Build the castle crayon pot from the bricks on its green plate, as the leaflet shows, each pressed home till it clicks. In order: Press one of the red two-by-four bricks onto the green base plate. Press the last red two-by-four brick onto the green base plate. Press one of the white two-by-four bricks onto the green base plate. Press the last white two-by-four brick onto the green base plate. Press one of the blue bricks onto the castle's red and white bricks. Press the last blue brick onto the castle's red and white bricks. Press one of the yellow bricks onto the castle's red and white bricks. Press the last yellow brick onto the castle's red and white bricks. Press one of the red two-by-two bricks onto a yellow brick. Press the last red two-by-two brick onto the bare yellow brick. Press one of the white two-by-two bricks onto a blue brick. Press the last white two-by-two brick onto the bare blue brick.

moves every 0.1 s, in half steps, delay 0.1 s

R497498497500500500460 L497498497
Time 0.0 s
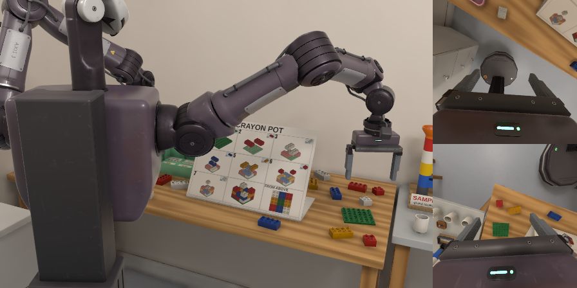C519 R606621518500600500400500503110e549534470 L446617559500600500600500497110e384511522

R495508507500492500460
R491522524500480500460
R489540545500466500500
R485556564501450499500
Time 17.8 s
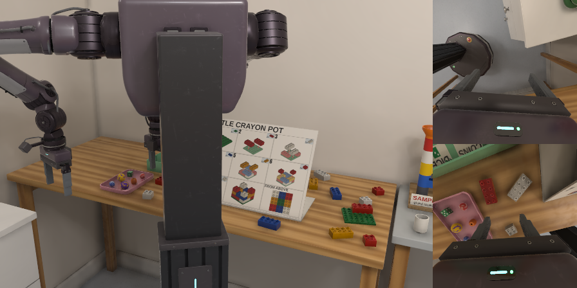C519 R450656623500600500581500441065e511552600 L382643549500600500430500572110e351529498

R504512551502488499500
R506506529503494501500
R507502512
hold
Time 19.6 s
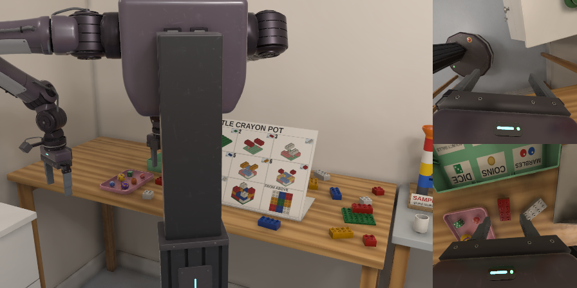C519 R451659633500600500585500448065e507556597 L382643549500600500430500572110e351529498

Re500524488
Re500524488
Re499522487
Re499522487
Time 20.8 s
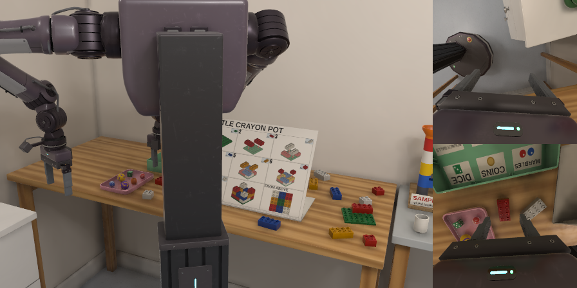C519 R451659633500600500585500447065e512574588 L382643549500600500430500572110e351529498

R501498497500498500482e500526477
R502510499e497516483
R504530502
R503542505
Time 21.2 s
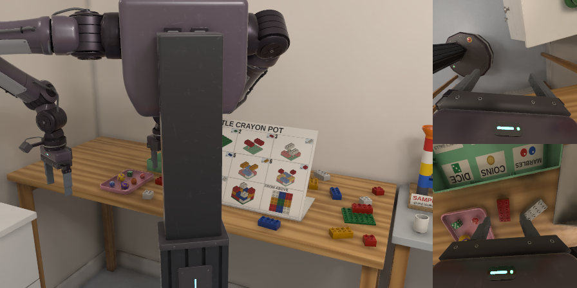C519 R451662633500600499586500448061e512577584 L382643549500600500430500572110e351529498

R502546503 L502498499
R503538501
R503526498503500501474
R502514496
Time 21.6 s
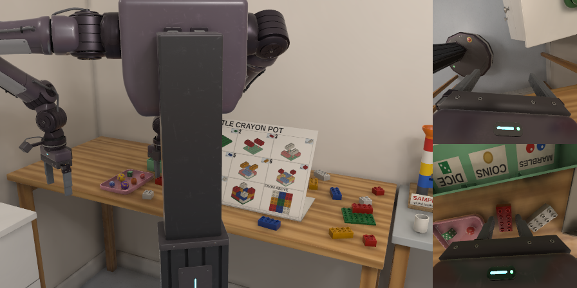C519 R451671634500600500586500448031e508576584 L382643549500600500430500572110e351529498

hold
hold
hold
R502484496
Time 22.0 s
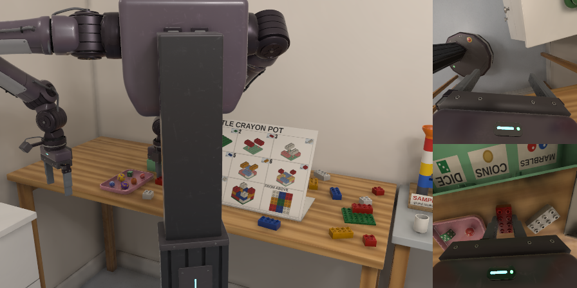C519 R451671634500600500586500448031e508576584 L382643549500600500430500572110e351529498

R502462496
R503444498
R505438497
R503450498
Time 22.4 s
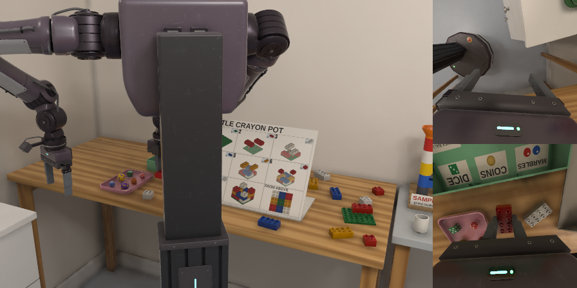C519 R451661634500600501586501448031e512578585 L382643549500600500430500572110e351529498

R503470498
R503484498
hold
hold
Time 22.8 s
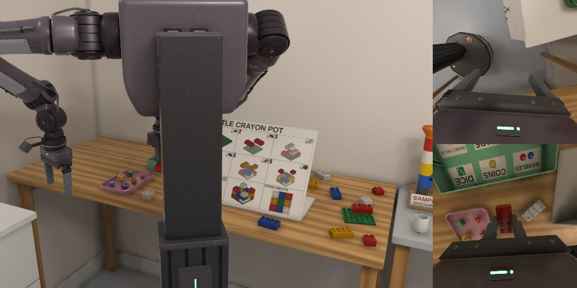C519 R451657634500600500586500448031e513577585 L382643549500600500430500572110e351529498

hold
hold
R501498497e494482513
Re491468524
Re490466527
